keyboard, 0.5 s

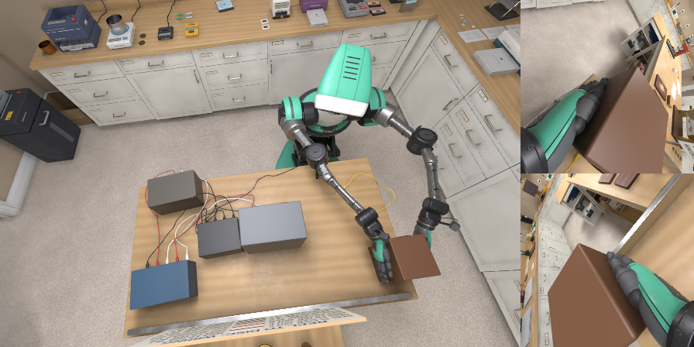R 488 963 78, 92 26 -28, -38 55 -74, 30, tips 55 104 75, 27 143 97, 4 154 102, -18 146 97, -40 123 84. L 498 964 90, -84 27 -47, -53 -57 62, 31, tips 57 -103 74, 27 -144 96, 5 -154 101, -17 -145 97, -40 -123 85. Base. Camera 1110, -5 90 43, 100 5 0

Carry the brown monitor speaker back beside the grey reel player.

R> a6 r8 w13 x4 index 1 1 -1 middle 1 -1 1 ring 1 -1 1 little 0 -1 2 L> a7 r5 w14 x15 thumb -3 -2 1 index -1 1 1 middle 0 0 1 ring -1 1 1
